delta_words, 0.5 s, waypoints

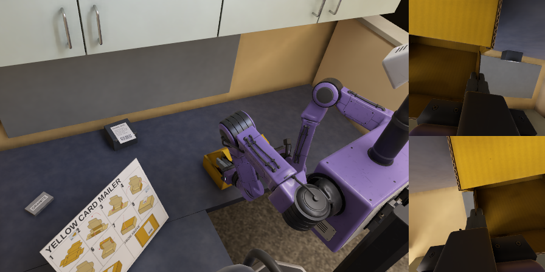R 371 1053 1015, -49 27 83, -86 1 -51, 3. L 178 1050 905, -49 28 83, -86 -1 -51, 6. Base. Camera 1188, 7 71 70, 99 -11 0

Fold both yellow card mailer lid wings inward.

R right 6 down 14 near 10 tipaway 8 tipleft 4 close 3 L right 8 down 16 near 10 tipaway 8 cw 1 tipleft 4 close 2 B500500500
